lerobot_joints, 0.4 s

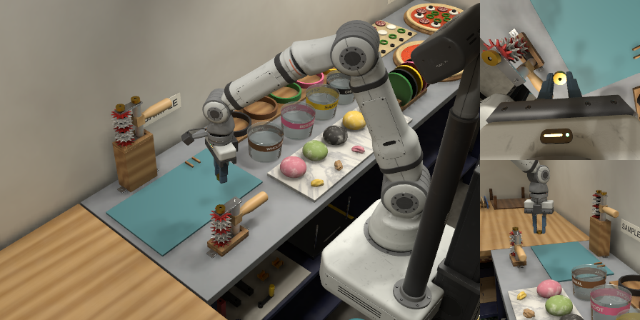R joints -28 20 109 0 51 -38, 486 224 151, -1 0 -100, 91 -41 -1, 23. Torso joints 524. Base. Camera -379 1094 1190, 53 -58 -63, -74 -68 0
{"j1.pos": -27.6, "j2.pos": 19.7, "j3.pos": 109.4, "j4.pos": 0.4, "j5.pos": 51.1, "j6.pos": -38.4, "grip.pos": 21, "t1.pos": 524.4, "forward.pos": 0.0, "left.pos": 0.0, "turn_left.pos": 0.0}

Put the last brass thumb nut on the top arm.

{"j1.pos": -33.8, "j2.pos": 12.9, "j3.pos": 114.1, "j4.pos": 0.6, "j5.pos": 53.3, "j6.pos": -49.8, "grip.pos": 14, "t1.pos": 524.4, "forward.pos": 0.1, "left.pos": 0.0, "turn_left.pos": 0.0}
